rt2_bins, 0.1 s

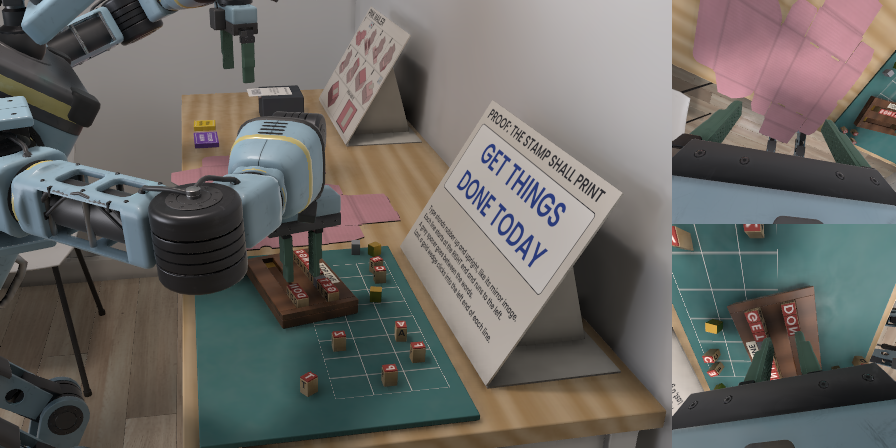R 464 -303 70, 1 0 -100, -100 2 -1, 30. L 519 136 273, 0 0 -100, 0 -100 0, 110. Base. Camera 74 -1271 620, 38 83 -41, 91 -42 1

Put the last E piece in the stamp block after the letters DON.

0 149 134 129 128 128 132 184 128 128 128 128 128 128 0 128 128 128
